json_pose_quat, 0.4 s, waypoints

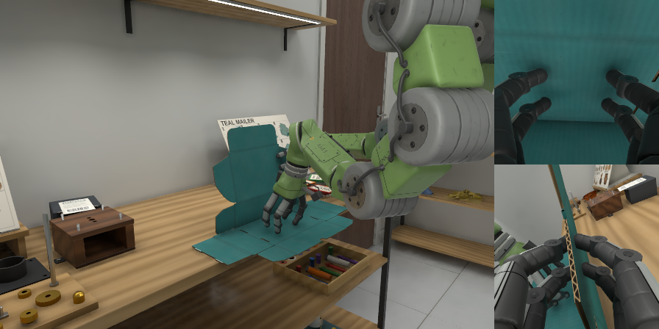R 567 -105 160, 5 99 -10, 91 -8 -40, 0, tips 17 -9 146, 18 3 145, -18 11 147, -18 -1 145. L 463 12 23, 29 0 -96, -1 100 -1, 61, tips 19 38 146, 18 -39 146, -18 -37 147, -18 38 148. Base. Camera -120 741 377, 68 -70 -20, -72 -70 -1
{"right": {"position": [0.567, -0.105, 0.160], "rotation": [0.554, -0.629, -0.390, -0.381], "gripper": 0.000, "thumb": [0.017, -0.009, 0.146], "index": [0.018, 0.003, 0.145], "middle": [-0.018, 0.011, 0.147], "ring": [-0.018, -0.001, 0.145]}, "left": {"position": [0.463, 0.012, 0.023], "rotation": [0.145, -0.006, 0.989, -0.003], "gripper": 0.061, "thumb": [0.019, 0.038, 0.146], "index": [0.018, -0.039, 0.146], "middle": [-0.018, -0.037, 0.147], "ring": [-0.018, 0.038, 0.148]}, "base": [0.000, 0.000, 0.000]}

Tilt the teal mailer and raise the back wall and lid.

{"right": {"position": [0.537, -0.105, 0.153], "rotation": [0.553, -0.610, -0.412, -0.389], "thumb": [0.019, 0.023, 0.125], "index": [0.018, -0.035, 0.115], "middle": [-0.018, -0.036, 0.109], "ring": [-0.018, 0.033, 0.118]}, "left": {"position": [0.470, 0.014, 0.015], "rotation": [0.288, -0.006, 0.958, 0.002], "gripper": 0.060, "thumb": [0.018, 0.038, 0.147], "index": [0.018, -0.038, 0.148], "middle": [-0.018, -0.038, 0.147], "ring": [-0.018, 0.037, 0.147]}}
